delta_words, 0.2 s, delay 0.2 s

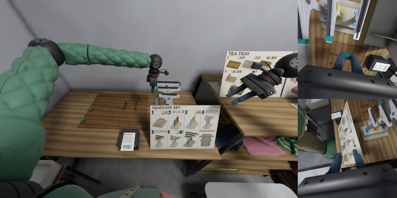R 394 321 347, -62 79 1, 2 0 100, 36. L 27 445 573, -3 100 1, -5 0 -100, 22. Base. Camera 696, 0 68 73, 100 0 0

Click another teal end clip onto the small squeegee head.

R right 0 tipaway 0 L right 58 down 3 near 17 ccw 2 close 22 B500500500
